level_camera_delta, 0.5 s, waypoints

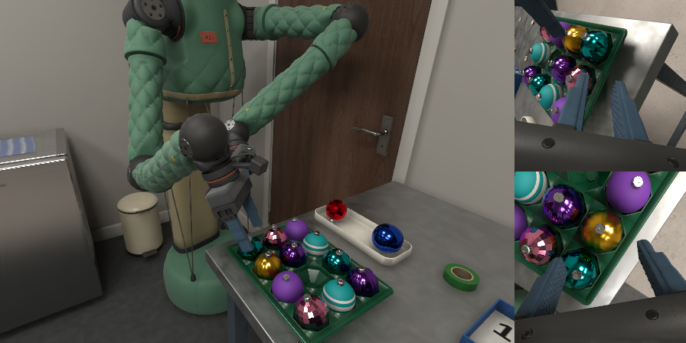R -7 343 482, 41 91 -9, -22 0 -98, 74. L -31 349 653, 15 53 -84, -51 76 39, 24. Camera 454, 1 40 92, 100 -2 0

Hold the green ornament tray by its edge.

R501498500500500500500 L528540488504524486500
